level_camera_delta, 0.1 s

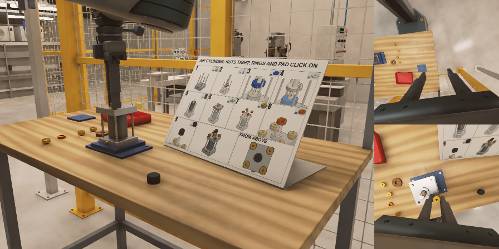R -202 154 865, 0 100 0, 45 0 -89, 23. L -640 -156 1346, 0 100 -1, -79 1 61, 70. Base. Camera 1140, 0 24 97, 100 1 0

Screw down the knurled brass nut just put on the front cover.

R500501500500575500477 L500500500 B500500500
